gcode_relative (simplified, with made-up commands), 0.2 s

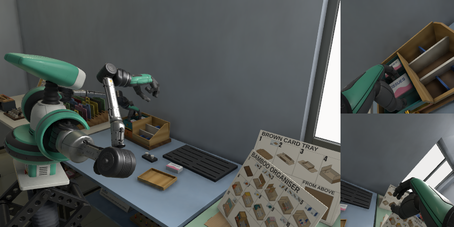R 399 -268 1255, 50 0 -87, 87 1 50, 18, tips 15 30 124, 24 63 125, 7 63 125, -10 41 66, -21 39 59. L 637 428 867, 0 2 -100, -97 -23 -1, 58, tips 15 -10 124, 24 -83 125, 7 -82 125, -10 -40 64, -22 -40 58. Base. Camera -159 -1327 1605, 49 80 -33, 85 -52 1

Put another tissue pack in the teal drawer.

T1 G91 G1 X0.0 Y0.0 Z0.0 A0.0 B0.0 C0.0 S18.4
T2 G91 G1 X0.1 Y0.4 Z2.1 A-0.7 B2.7 C0.0 S59.3
T2 M100 (middle) 0.0 -1.0 0.0
